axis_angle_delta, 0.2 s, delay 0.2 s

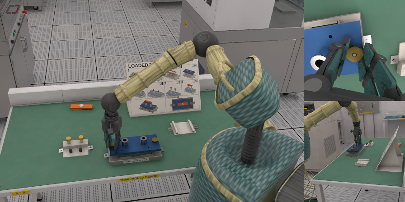R 704 -24 80, 0 0 -100, 88 48 0, 27. Base. Camera -223 731 1122, 56 -61 -56, -73 -69 3

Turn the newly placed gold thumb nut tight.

position: 0.1 0.1 0.1; rotation: 0.00 0.00 -1.00 48.5; gripper: 0.0
base: 0.0 0.0 0.0
